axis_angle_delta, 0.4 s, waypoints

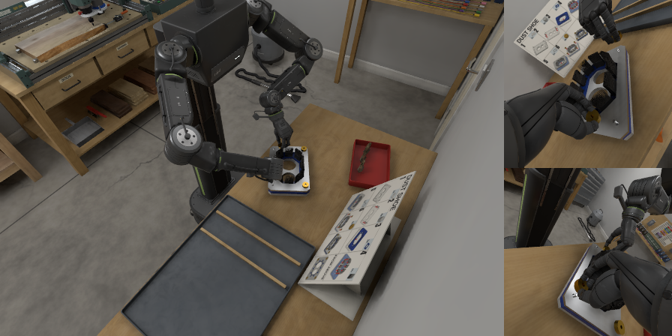R 428 -164 935, 0 0 -100, -51 86 0, 11, tips 13 27 103, 20 51 106, 5 49 105, -8 36 47, -18 35 43. L 361 19 919, 0 0 -100, -95 33 0, 10, tips 13 -27 104, 19 -52 105, 5 -48 104, -9 -36 47, -18 -35 43. Base. Camera 830 -752 1873, -40 48 -78, 80 59 -5

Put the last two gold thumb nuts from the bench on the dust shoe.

right position: 0.1 -0.8 -1.5; rotation: -0.76 -0.59 0.27 0.4; gripper: 0.0; thumb: 0.2 1.4 -0.5; index: -0.2 -1.0 -0.3; middle: 0.0 -0.8 -0.3; ring: 0.0 0.1 0.0; little: 0.0 0.0 0.0
left position: 0.1 -1.0 0.1; rotation: -0.71 -0.41 -0.57 0.3; gripper: 0.0; thumb: 0.2 -1.4 -0.5; index: 0.0 0.9 -0.3; middle: 0.1 0.3 -0.2; ring: 0.0 0.0 0.0; little: 0.0 0.0 0.0
base: 0.0 0.0 0.0
